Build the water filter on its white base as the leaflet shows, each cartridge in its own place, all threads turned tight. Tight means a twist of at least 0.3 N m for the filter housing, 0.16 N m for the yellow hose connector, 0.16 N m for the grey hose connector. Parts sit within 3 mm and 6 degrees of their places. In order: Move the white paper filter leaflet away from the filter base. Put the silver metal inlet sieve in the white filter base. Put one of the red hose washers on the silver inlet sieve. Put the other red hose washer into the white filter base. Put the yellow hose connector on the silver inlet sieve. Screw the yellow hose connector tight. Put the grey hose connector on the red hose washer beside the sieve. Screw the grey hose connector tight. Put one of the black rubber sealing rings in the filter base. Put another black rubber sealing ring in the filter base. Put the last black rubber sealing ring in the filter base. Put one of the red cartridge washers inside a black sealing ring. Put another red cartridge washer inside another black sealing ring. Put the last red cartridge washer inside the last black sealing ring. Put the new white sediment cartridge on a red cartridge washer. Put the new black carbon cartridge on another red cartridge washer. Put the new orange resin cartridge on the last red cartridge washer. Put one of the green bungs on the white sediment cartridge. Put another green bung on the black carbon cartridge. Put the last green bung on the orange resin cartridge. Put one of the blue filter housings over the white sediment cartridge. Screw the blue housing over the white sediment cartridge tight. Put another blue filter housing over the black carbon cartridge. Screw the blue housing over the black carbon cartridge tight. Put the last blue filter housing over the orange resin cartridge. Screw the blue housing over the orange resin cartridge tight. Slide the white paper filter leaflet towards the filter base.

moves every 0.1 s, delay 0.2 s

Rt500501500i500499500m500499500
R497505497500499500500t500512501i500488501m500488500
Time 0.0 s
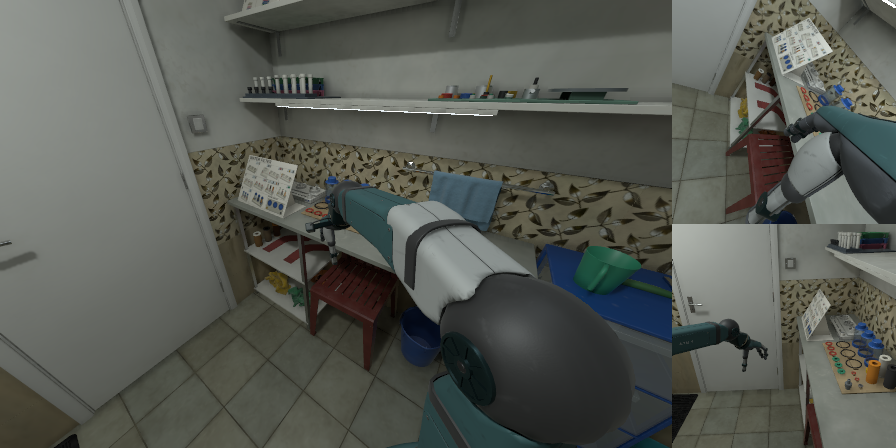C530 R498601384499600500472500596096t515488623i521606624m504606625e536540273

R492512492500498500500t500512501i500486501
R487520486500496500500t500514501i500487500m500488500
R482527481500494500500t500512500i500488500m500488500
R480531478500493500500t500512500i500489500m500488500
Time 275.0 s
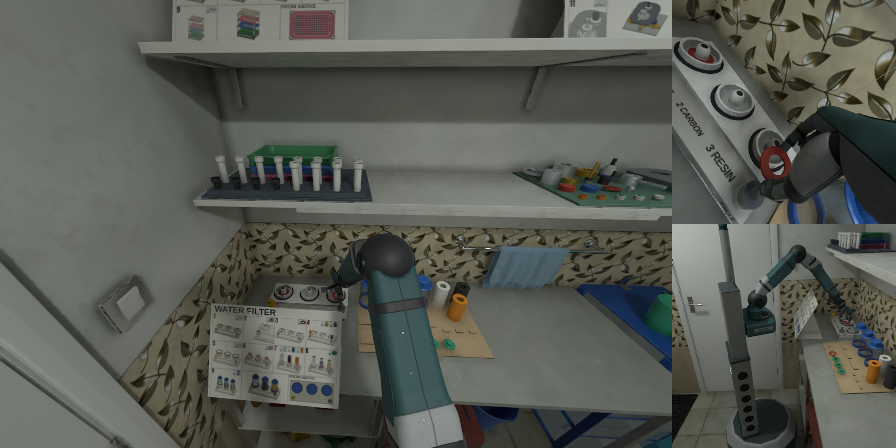C530 R503683417500600499480501598028t515517625i515575625m506544568e525567330

R457500523500494501500
R461502521501495501500
R469506517501496501500
R477510512
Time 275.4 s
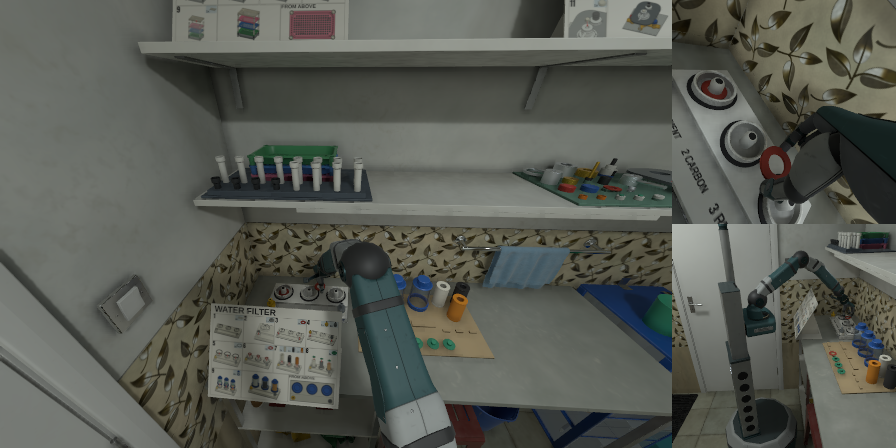C530 R484682428501600499470501595028t515517625i515575625m506544568e517576335

R486513507501498501500t501505499
R493514503
R498509501
hold
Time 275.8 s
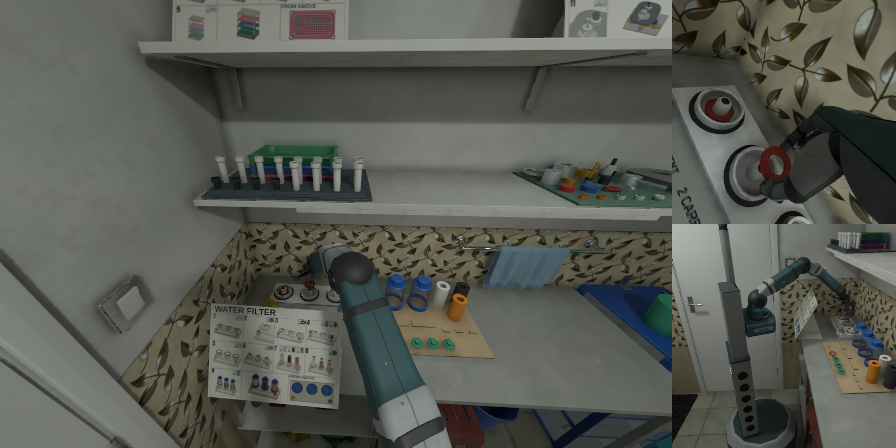C530 R473686434500600500466500594028t515517625i515575625m506544568e512585339

hold
hold
hold
R500506500
R500513499
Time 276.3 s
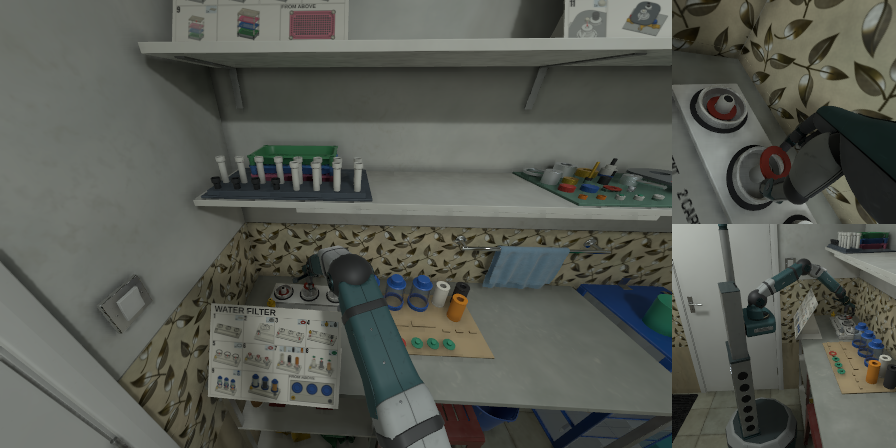C530 R472688434500600500466500594028t516517624i515575625m506544568e511586340

R501514500
R501511500500500500500
R500508500
R500506500t500503500i500496500
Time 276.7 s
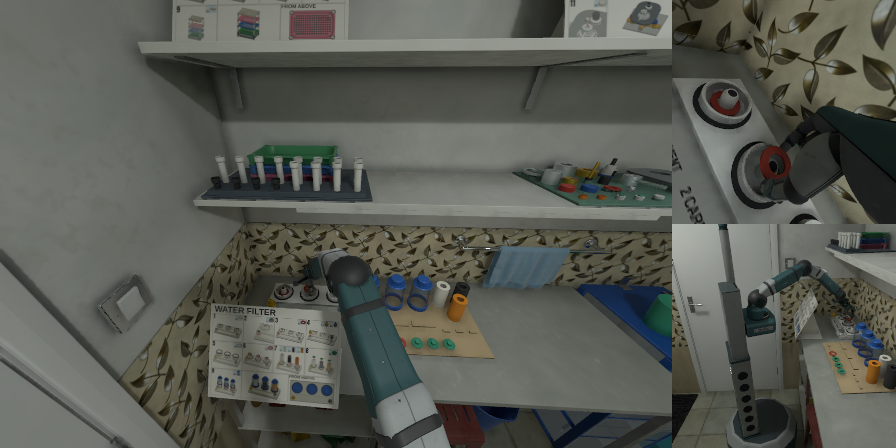C530 R473692434500600500466500594028t516517624i515575625m506544568e511589340

R500503500t500501500i500499500
Rt500499500i500501500
Rt500497500i500503500
Rt500496500i500504500
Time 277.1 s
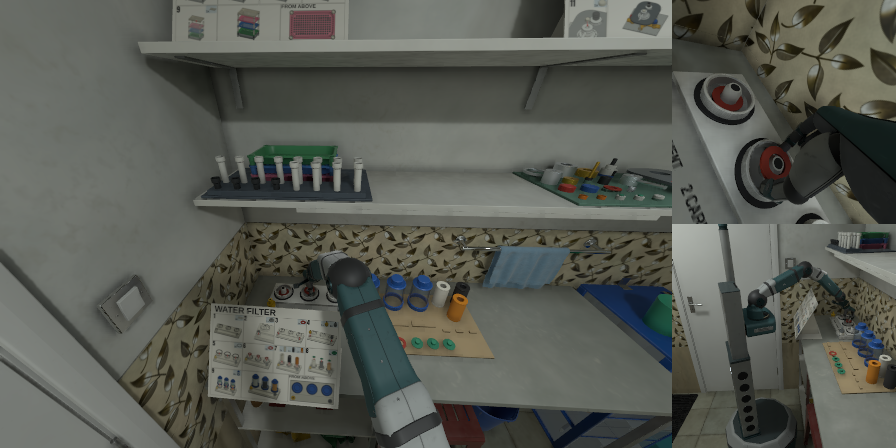C530 R473695434500600500466500594028t516516624i515576626m506544568e511591341

Rt500496500
Rt500497500
Rt500499500i500502500
hold
